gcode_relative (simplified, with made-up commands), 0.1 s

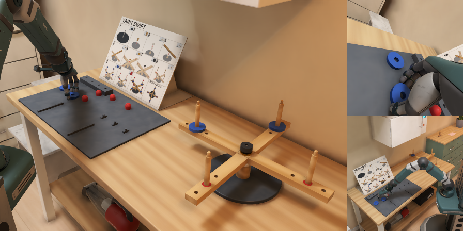R 682 16 23, 0 0 -100, 100 0 0, 46, tips 15 14 125, 24 75 125, 6 74 126. Base. Camera -559 -531 655, 87 9 -49, 11 -99 1

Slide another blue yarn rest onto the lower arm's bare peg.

G91 G1 X0.0 Y0.0 Z0.0 A0.0 B0.0 C0.0 S27.4
